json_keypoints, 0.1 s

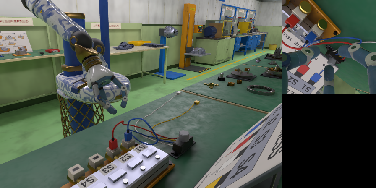R 529 -211 123, 65 6 -76, -29 94 -17, 33, tips 0 -25 146, 22 13 147, -21 12 146. Base. Camera 997 -547 376, -68 65 -34, 69 73 1
{"arm": {"points": [451.2, -218.6, 214.3, 536.5, -236.3, 127.6, 521.1, -186.0, 118.6], "thumb": [0.0, -24.5, 146.4], "index": [21.7, 12.6, 146.7], "middle": [-21.3, 12.2, 146.5]}, "base": [0.0, 0.0, 0.000]}

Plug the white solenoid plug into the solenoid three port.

{"arm": {"points": [448.9, -170.5, 224.3, 521.7, -187.0, 126.5, 510.1, -134.9, 123.7], "thumb": [0.0, -24.6, 146.4], "index": [22.4, 13.0, 147.0], "middle": [-22.0, 12.7, 146.8]}, "base": [0.0, 0.1, 0.000]}
